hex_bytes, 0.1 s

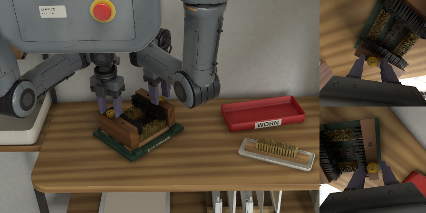R -42 867 1319, 0 100 0, 66 0 75, 44. L -198 866 1252, 0 100 0, 90 0 -44, 44. Base. Camera 985, -3 57 82, 100 5 0

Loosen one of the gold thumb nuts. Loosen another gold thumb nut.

7FF7FE8127F87F79228827FE7FF80A803800A14882800800800
